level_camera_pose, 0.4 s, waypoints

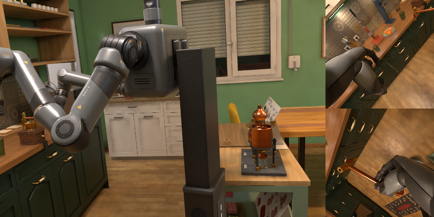R -585 280 1418, -24 24 -94, -8 96 27, 5, tips 17 37 123, 25 59 125, 6 58 124, -14 43 56. L -599 186 1016, 0 100 0, 88 0 -47, 17, tips 17 -23 108, 26 -69 109, 6 -44 75, -13 -40 67. Base. Camera 1464, -2 20 98, 100 8 0
R354570605476524406492596527005t500500500i500500500m500500500r500500500 L350547504500600500588500453017t500500500i500500500m500500500r500500500 B500500500

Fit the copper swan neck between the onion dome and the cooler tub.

R354570605476524406492596527000t506536480i498477489m500480489 L350547505500600500588500453017t500501500r500500499 B455497571
